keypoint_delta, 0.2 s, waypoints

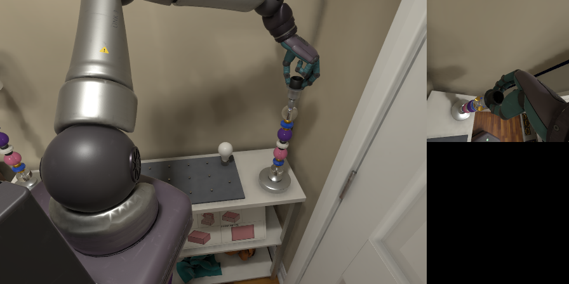R 241 329 678, -2 100 1, 97 2 -23, 29, tips 14 24 124, 23 68 125, 6 68 125, -10 42 56, -22 42 51. Base. Camera 765, 0 64 77, 100 0 0

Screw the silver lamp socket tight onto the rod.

R499501502528500512476498483t504522494i499490498m500490497r500500500l500500500 B500500500
